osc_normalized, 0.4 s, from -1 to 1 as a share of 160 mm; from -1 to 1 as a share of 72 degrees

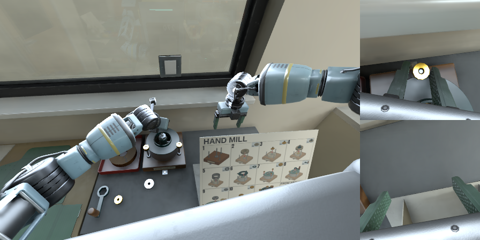R 490 -318 963, -1 -1 -100, -11 -99 1, 98. L 595 -28 920, 54 -27 -80, -45 -89 1, 32. Base. Head -12 45. Camera 105 -16 1436, 69 -15 -71, -21 -98 0

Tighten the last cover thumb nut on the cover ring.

[0.000, 0.000, 0.000, 0.000, 0.000, 0.000, -0.79, -0.004, -0.019, 0.004, -0.002, 0.003, 0.510, 0.42, 0.000, 0.000, 0.000, 0.000, 0.000]
